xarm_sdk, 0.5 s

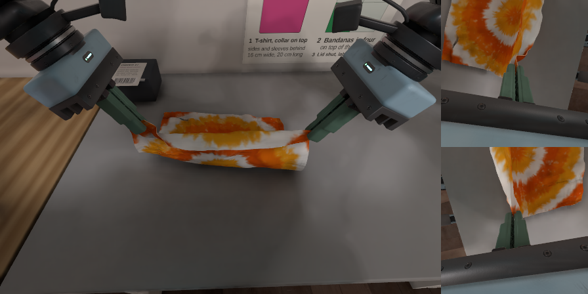R 455 -152 129, 1 41 -91, 100 0 1, 2. L 464 132 138, 1 -41 -91, -100 0 -1, 2. Base. Head 0 50. Camera 235 0 353, 64 0 -77, 0 -100 0
right.set_servo_cartesian([455.4, -151.6, 129.3, 179.6, -24.1, 90.3])
right.set_gripper_position(18)
left.set_servo_cartesian([464.2, 131.8, 137.9, -179.4, -24.4, -90.1])
left.set_gripper_position(14)
base.move(0.0, 0.0, 0.0)
head.move(0.0, 50.0)

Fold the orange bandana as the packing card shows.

right.set_servo_cartesian([526.2, -145.0, 111.5, 185.8, -24.2, 90.1])
right.set_gripper_position(34)
left.set_servo_cartesian([543.7, 134.6, 120.7, -183.7, -22.7, -90.0])
left.set_gripper_position(4)
base.move(0.0, -0.1, 0.0)
head.move(0.0, 49.8)
